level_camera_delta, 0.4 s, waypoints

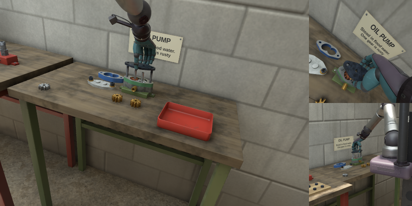R -28 262 802, 0 100 0, 25 0 97, 51, tips 16 15 124, 20 81 125, 4 81 125, -12 79 121, -27 76 109. Base. Camera 389, 7 47 88, 99 -14 0

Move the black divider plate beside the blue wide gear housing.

R468467524500500500485t504549481i500470493m501483496r501493499l500500500 B500500500
